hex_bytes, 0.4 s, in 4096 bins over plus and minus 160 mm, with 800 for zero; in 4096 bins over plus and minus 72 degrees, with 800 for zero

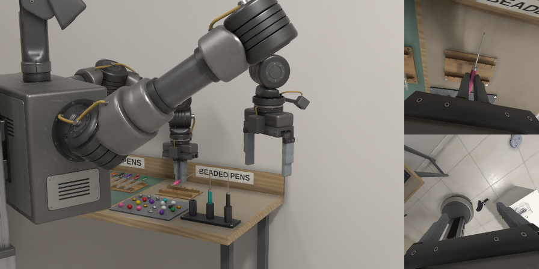R 141 363 1344, 0 100 0, 59 0 -81, 110. L -75 590 2009, 0 100 -7, 86 -4 -51, 11. Camera 640, 0 21 98, 100 1 0

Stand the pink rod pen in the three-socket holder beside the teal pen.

8008008008008008000006289D56BB6929939C4EC5
